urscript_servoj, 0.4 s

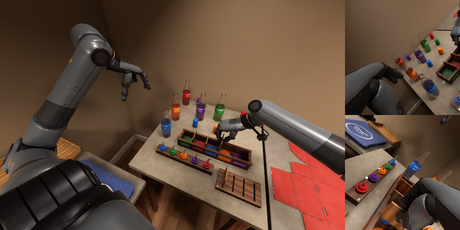R joints 81 24 -75 67 117 -59 -56, 582 116 105, -1 5 -100, -23 97 5, 0, tips 16 39 122, 24 53 125, 6 53 124, -13 42 57. L joints -13 64 50 132 79 -99 18, 400 456 327, 0 0 -100, -100 0 0, 96, tips 17 13 122, 29 -106 123, 6 -107 125, -13 -40 67. Torso joints 686. Base. Head 38 40. Camera 117 52 600, 60 47 -64, 61 -79 0
servoj([1.4119, 0.4157, -1.3034, 1.1691, 2.0443, -1.0236, -0.9738]) # right
rq_move(255) # right
set_thumb([0.016, 0.039, 0.122]) # right
set_index([0.024, 0.053, 0.125]) # right
set_middle([0.006, 0.053, 0.124]) # right
set_ring([-0.013, 0.042, 0.057]) # right
servoj([-0.2199, 1.1199, 0.8765, 2.2984, 1.3746, -1.7246, 0.3210]) # left
rq_move(0) # left
set_thumb([0.017, 0.013, 0.122]) # left
set_index([0.029, -0.106, 0.123]) # left
set_middle([0.006, -0.107, 0.125]) # left
set_ring([-0.013, -0.040, 0.067]) # left
set_torso([0.686])
set_base([0.000, 0.000, 0.0000])
set_head([0.6603, 0.6985])

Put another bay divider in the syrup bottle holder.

servoj([1.3984, 0.4033, -1.3041, 1.1538, 2.0369, -1.0192, -0.9860]) # right
set_thumb([0.021, 0.063, 0.111]) # right
set_index([0.023, 0.039, 0.118]) # right
set_middle([0.006, 0.042, 0.118]) # right
set_ring([-0.013, 0.041, 0.058]) # right
servoj([-0.2195, 1.1207, 0.8751, 2.2973, 1.3742, -1.7238, 0.3209]) # left
set_base([0.000, 0.000, -0.0001])
